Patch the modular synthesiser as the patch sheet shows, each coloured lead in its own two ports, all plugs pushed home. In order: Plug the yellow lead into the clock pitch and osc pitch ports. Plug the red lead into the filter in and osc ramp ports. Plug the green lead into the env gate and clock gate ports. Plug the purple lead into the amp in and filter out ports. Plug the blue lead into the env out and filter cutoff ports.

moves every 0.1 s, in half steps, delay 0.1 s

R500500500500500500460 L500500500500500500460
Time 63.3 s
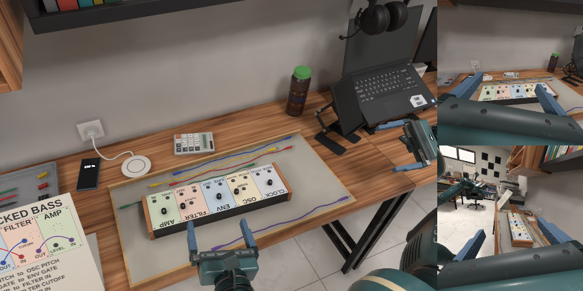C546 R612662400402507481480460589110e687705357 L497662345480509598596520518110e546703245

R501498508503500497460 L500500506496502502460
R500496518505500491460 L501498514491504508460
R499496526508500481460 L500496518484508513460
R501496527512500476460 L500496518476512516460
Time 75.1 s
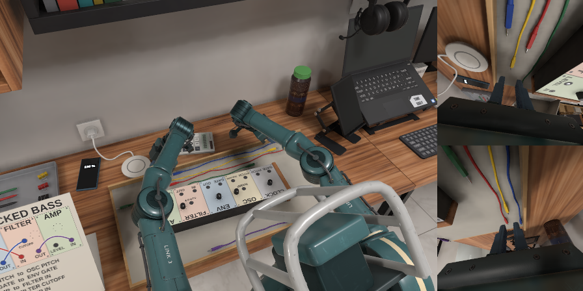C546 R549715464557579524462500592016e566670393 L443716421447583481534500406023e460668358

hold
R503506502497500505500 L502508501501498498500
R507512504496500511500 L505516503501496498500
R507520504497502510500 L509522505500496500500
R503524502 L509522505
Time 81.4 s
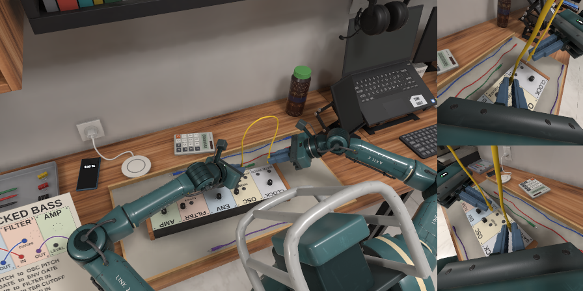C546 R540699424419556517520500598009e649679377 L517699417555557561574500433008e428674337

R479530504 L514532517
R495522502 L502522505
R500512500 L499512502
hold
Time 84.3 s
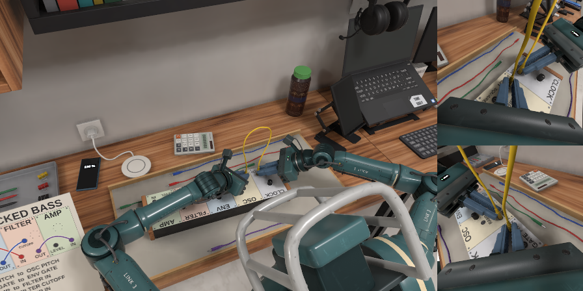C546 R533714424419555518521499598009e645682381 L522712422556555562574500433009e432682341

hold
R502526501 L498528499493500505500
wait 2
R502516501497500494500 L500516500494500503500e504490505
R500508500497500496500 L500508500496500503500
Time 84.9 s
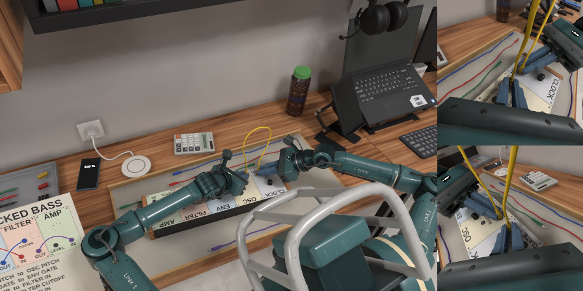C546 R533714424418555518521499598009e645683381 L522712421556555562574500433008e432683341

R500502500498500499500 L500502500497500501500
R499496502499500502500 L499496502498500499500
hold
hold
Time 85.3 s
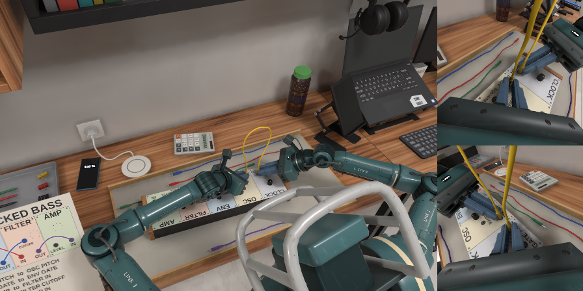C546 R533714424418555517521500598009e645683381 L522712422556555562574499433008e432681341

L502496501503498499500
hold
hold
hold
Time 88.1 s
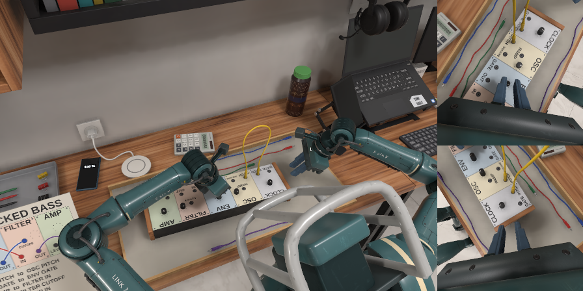C546 R559704417458590511500488599021e648671378 L501703401528590533562509422015e428662335

R522498604502490467500 L413500525483508527500e514482508
R520500607503490470503e426474543 L414498528484508525500e515482510
R519500609502492471500 L413500529484508525500
R518498611505492471500 L414500532484506525500
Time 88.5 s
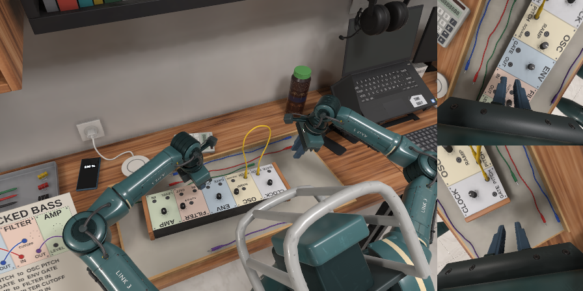C546 R564703437479597510489488599024e634667388 L483703406511598519555510417015e431659336

R517504605504490468500 L418502532483506527500
R514508595506490464500 L426506534481508531500
R508516568507488463500 L447512534480510532500
R504522543507488463500 L465518533480510532500
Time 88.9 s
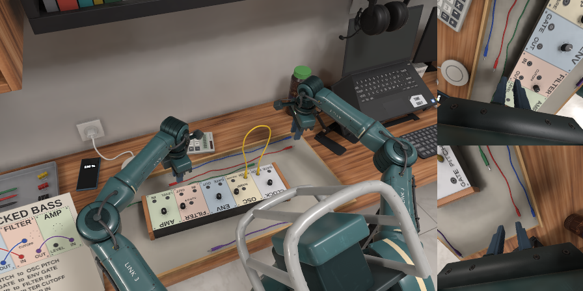C546 R567704459501599511479489597024e613663395 L466704412493600506549509413015e437657342

R500528525505488462500 L480522532480510532500
R497528517505488462500 L487522532482510533500
R496526511505488462500 L491522532482510533500
R497522510507490463500 L492518527480510532500
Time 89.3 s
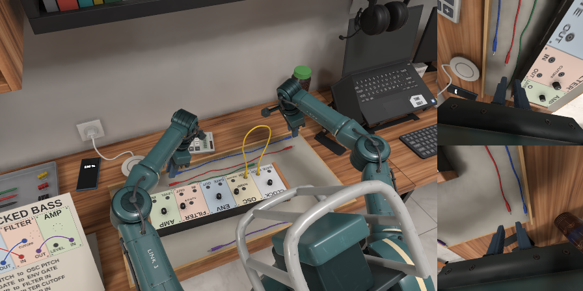C546 R567708465524596515469493595024e599663398 L461707418473596494541506409015e452659353

R498518508505490466500 L494512519482508529500
R498514503504492472500 L498510512486508524500
R499518502503494481500 L500516504491506516500
R499526502 L500522500495502509500
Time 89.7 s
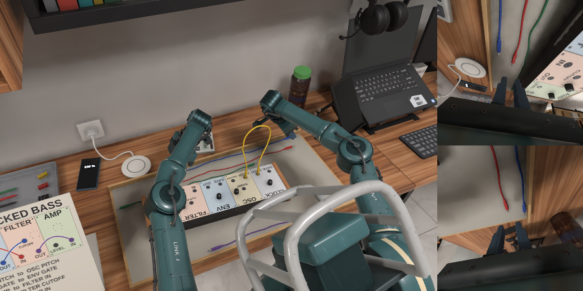C546 R567713467548585522460499592024e590665398 L459711423451585483534501406015e469664360

R500522500499500497500 L499518502
R500510500 L502510501
R500502500 L500504500
hold
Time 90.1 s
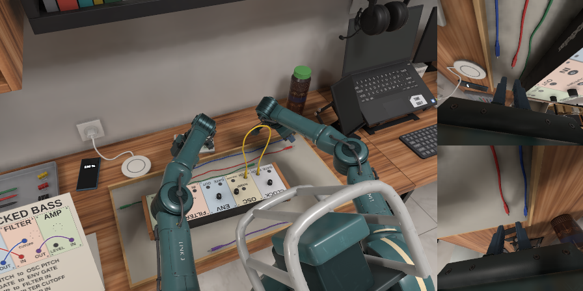C546 R567717467551583523459500591024e589667398 L460714424447583481533500406015e471667361

hold
R500500500
R500502500 L502502501500500500508
R499516497500502500500 L504514500500496500500
R499530497500504500500 L509528500500492500500
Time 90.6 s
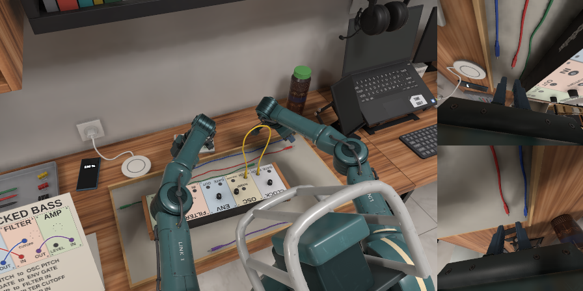C546 R567717467551583523459500591024e589667398 L459715424447583481533500406018e471667361

R501540498 L508540502500492500500
R500544500 L506544501
R500538500 L502536501
R498528499 L500528500
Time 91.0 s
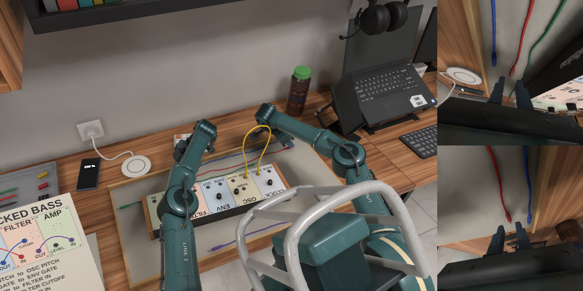C546 R567723466552583522461500592024e589671399 L461721424448583479538500407023e474672362

R500520500 L500520500
R500514500 L500514500
R500508500 L500506500
hold
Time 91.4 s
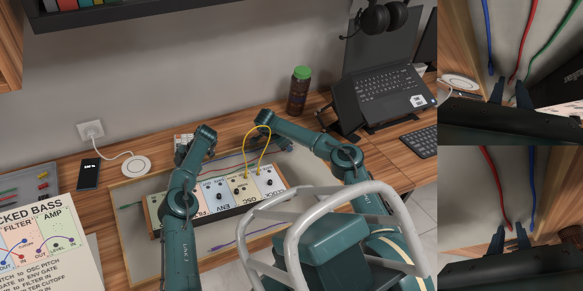C546 R567729466552583522461500592024e588673399 L461727424448583479538500407023e474675362

hold
R500502500500500500476 L500500500501500498477
hold
L500500500500500500500
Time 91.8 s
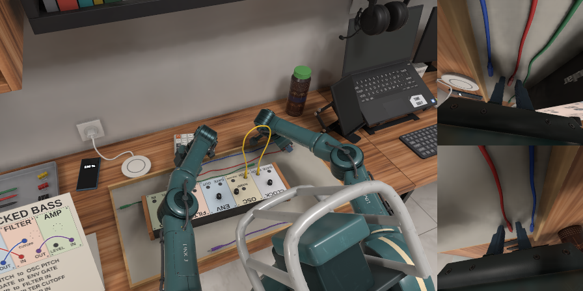C546 R567729466552583522461500592024e588673399 L461727424448583479538500407017e474674362

hold
hold
hold
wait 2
R500478500 L499480502
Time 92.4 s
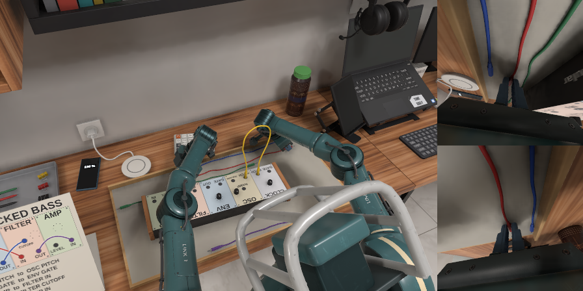C546 R567729466552583522461500592009e588673399 L461727424448583479538500407008e474674362

R500452500501502503500 L499456502501500498500
R501424498500504512500 L501434498508496493500
R502414497501508519500 L499426497514492487500
R498422495502512526500 L499432497519488483500
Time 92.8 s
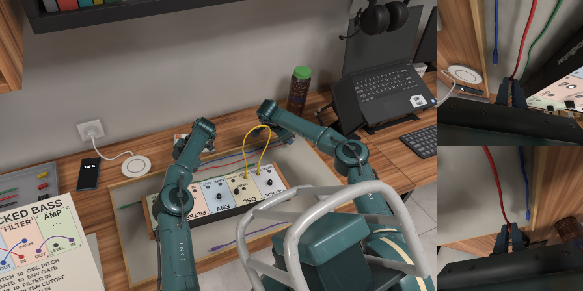C546 R567718466548585521463498593009e590669399 L461717424451585482539502408008e472669361

R498440492503516531500 L501446494523484479500
R497450489503516536500 L500454491524484477500
R496452486503516536500 L500452488524484477500
R494452485501516535500 L501454489524486477500
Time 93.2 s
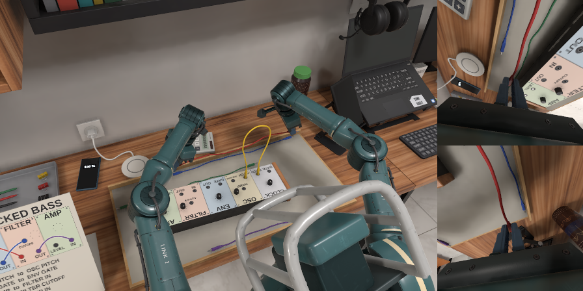C546 R566705464529594519475488596009e598662397 L461705422467594492549510414008e459660356

R494454485501516535500 L501456489525486475500
R493454484502516533500 L501456489525484475500
R494456483502516533500 L504454489524484477500
R491458479503514536500 L505456487526486478500
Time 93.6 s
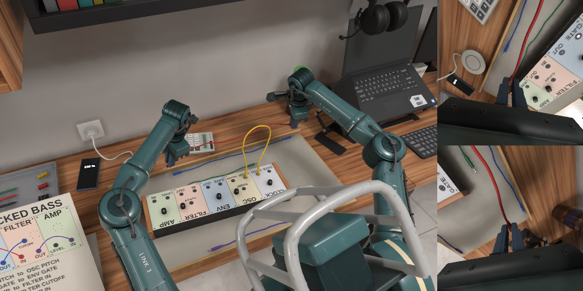C546 R565695461507598518490482598009e608659396 L462695420484598508561516423008e446654347

R491460475503514536500 L504460484526486478500
R486464467501516535500 L505464478524484477500e446492445
R482468458501516535500 L508470473524484477500e447496443
R479472452504516534500 L511472467525486475500e446504440
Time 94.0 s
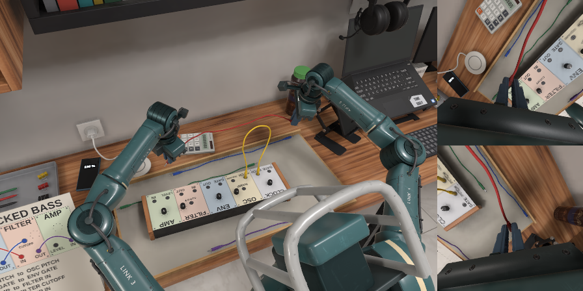C546 R562687455483596521507480598009e619659393 L463687416498597525572519433008e435652337

R476474448504516534500e560508474 L510474465525486475500
R476476445501514535500 L510476465524486477500
R475476443501514535500 L511478463524486477500
R474482440501516535500 L514482462524486477500
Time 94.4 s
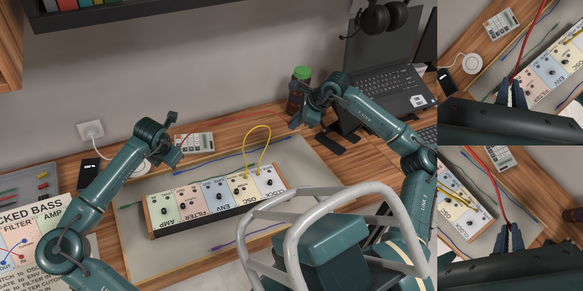C546 R558682445465590526521481596009e632661388 L465682409509591541581518444008e424654324

R469488437501516535500 L513488459524486477500
R466494433503514536500 L516494459524486477500
R464498429503514536500 L517498457525486475500
R464502429504516534500 L518500455525486475500
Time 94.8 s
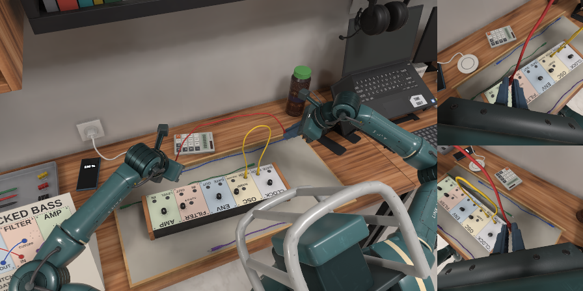C546 R551679429445576533538488592009e642665382 L468679400519577561590512457008e416659311

R462502429502516533500 L517502457524486477500
R459510429501514535500 L523510467523486479500
R455520434502512533500 L529518482521486479500
R440538448500508521500e489506512 L534534512515492485500e499510506
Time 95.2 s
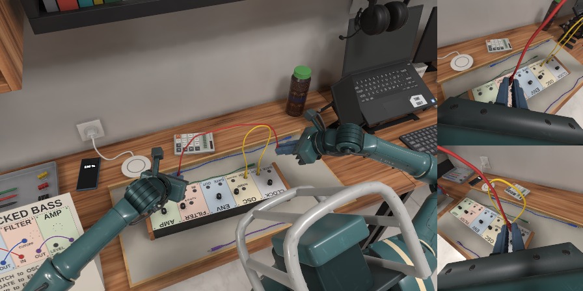C546 R542681414432560542550497586009e649669376 L472680392523561576595503469008e411665297

R426554464500504509500e455498539 L535546544
R417562484 L528554566
R421566495 L518556570
R441568504 L511564554
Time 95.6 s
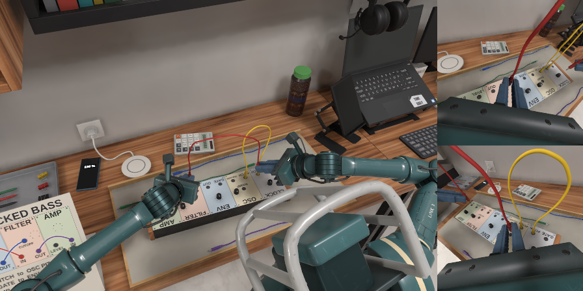C546 R527692408429555544553500585009e642671383 L479690402524557579596500471008e412667304

R467572509 L508570532
R487560507 L504560514e500520512
R498544503 L500544504
R502526501 L498524499
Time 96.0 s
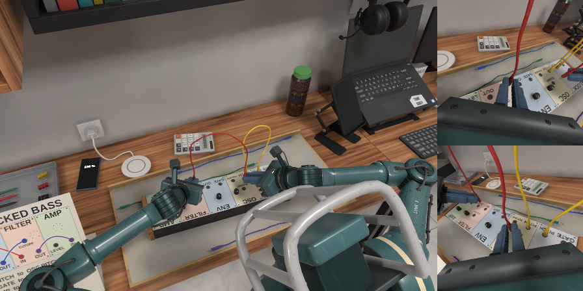C546 R520705408429555544553500585009e634677389 L480703408524556579596500471008e413672312

L498512499
R500502500
hold
hold
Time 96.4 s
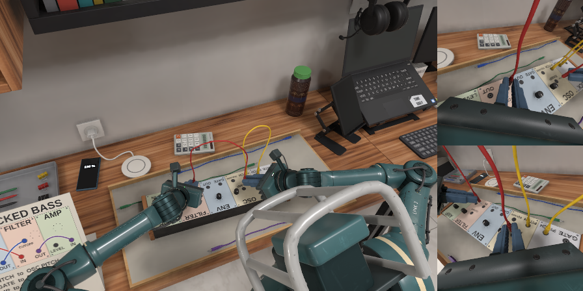C546 R520708409429555544553500585009e634679389 L480705408524556579596500471008e413673312

L500500500
hold
R500504500 L500502500501500498500
R501506498498500499500 L500506500503500499500
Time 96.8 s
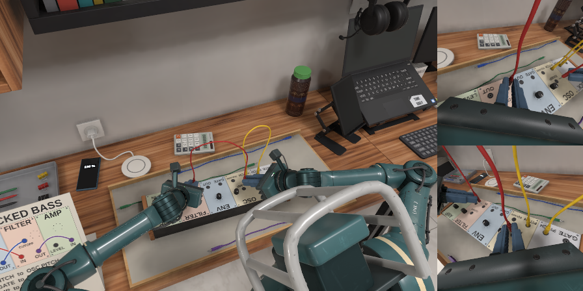C546 R520708409429555544553500585009e634679389 L480705408524556579596500471008e413673312

R501510498 L500510500503500499500
R500512500 L500514500
R500514500 L500514500
R500512500e500496500 L500514500
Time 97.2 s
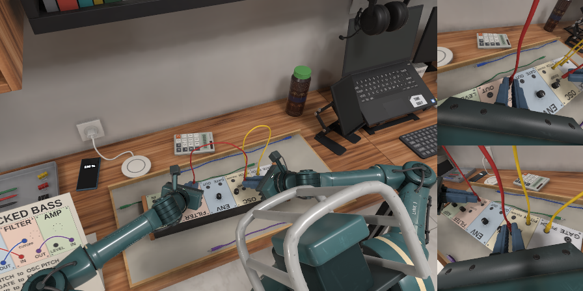C546 R520710408429556543553501585009e634680389 L480708408524555580596500471008e413675311

R500512500e498496499 L500514500
R500512500e500502500 L500514500
R500512500e500506500 L500512500
R500510500499500497500e502506501
